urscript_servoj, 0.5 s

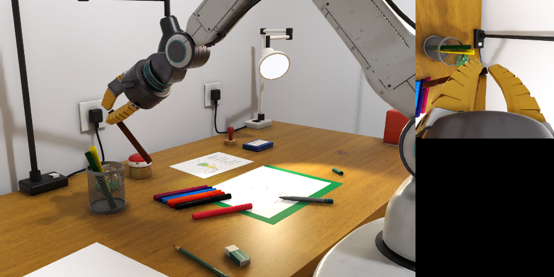R joints -10 32 101 -10 76, 680 107 219, 82 14 -55, 49 32 81, 15. Torso joints 396. Camera -82 627 393, 66 -71 -25, -73 -68 -1
servoj([-0.1697, 0.5630, 1.7597, -0.1660, 1.3343])
rq_move(217)
set_torso([0.396])

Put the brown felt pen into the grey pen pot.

servoj([-0.1728, 0.6467, 1.7528, -0.5296, 1.5453])
rq_move(227)
